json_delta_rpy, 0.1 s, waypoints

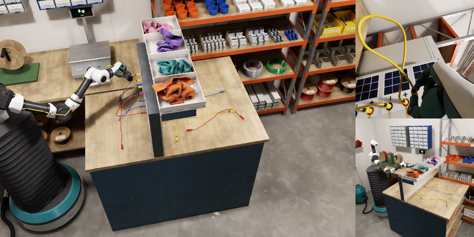R 700 -424 271, 63 -41 -66, 76 48 44, 2, tips 17 35 107, 18 58 109, 6 45 63, -10 43 56, -22 42 51. Base. Camera -464 -1761 1691, 53 42 -73, 60 -80 -3

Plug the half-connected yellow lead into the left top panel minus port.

{"arm": {"position": {"x": 38.7, "y": -23.1, "z": 20.7}, "rotation": {"roll": 0.3, "pitch": -4.0, "yaw": 12.9}, "grip": 0.01, "thumb": {"thumb_x": 4.1, "thumb_y": 25.3, "thumb_z": -17.8}, "index": {"index_x": 5.7, "index_y": -23.5, "index_z": -19.1}, "middle": {"middle_x": 0.0, "middle_y": -1.2, "middle_z": 1.5}, "ring": {"ring_x": -0.2, "ring_y": 0.3, "ring_z": -0.3}, "little": {"little_x": 0.8, "little_y": -1.1, "little_z": 1.3}}}
